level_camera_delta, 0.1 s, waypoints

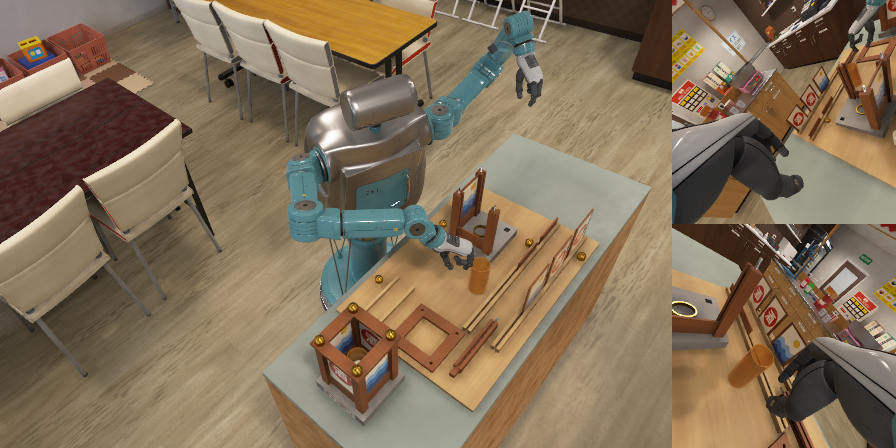R 233 1139 885, 8 100 -2, 98 -9 -16, 13, tips 15 27 124, 15 67 125, 6 43 73. L 507 946 1378, 0 100 0, -42 0 91, 20, tips 15 -22 124, 15 -72 126, 6 -43 74. Base. Camera 2101, -7 73 68, 100 10 0

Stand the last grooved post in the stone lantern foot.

R542503437500528499502t500498500i500502500m499500501 L500500499500500500501t499501500i500500500m500500500 B500500500
